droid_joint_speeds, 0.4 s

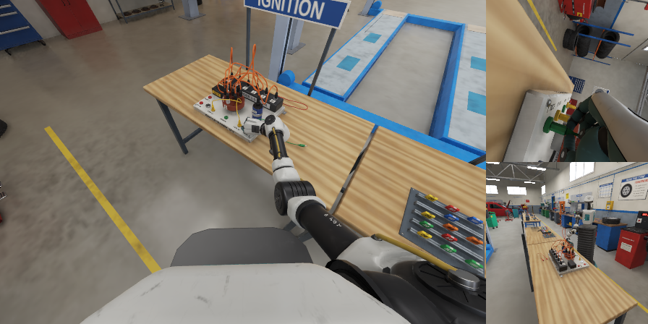R joints 39 -5 56 52 -48 -135, 706 -50 63, 89 6 -46, -7 100 1, 0, tips 15 40 103, 19 54 108, 7 45 63, -10 43 56, -22 42 51. Torso joints 374. Base. Head -1 55. Camera 68 -2 664, 56 -1 -83, -2 -100 0

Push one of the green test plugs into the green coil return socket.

[-0.06, -0.02, 0.09, -0.04, -0.01, 0.03, 1.00, 0.000, 0.000, 0.000, 0.000, 0.000, 0.000, 0.000, 0.000, 0.000, 0.000, 0.000, 0.000, 0.000, 0.000, 0.000, 0.000, 0.000, 0.000, 0.000, 0.00, 0.00]
